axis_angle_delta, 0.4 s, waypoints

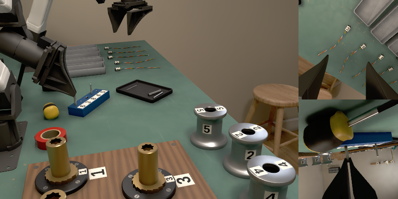R 203 -190 56, 84 -19 -51, 20 98 -4, 6. L 388 133 134, 2 0 -100, -50 87 -1, 75. Camera 227 -897 329, 22 89 -40, 97 -25 -3

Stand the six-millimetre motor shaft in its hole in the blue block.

right position: 0.1 0.0 -0.1; rotation: -0.85 -0.40 -0.35 0.6; gripper: 0.5
left rotation: 0.76 0.65 -0.01 0.1
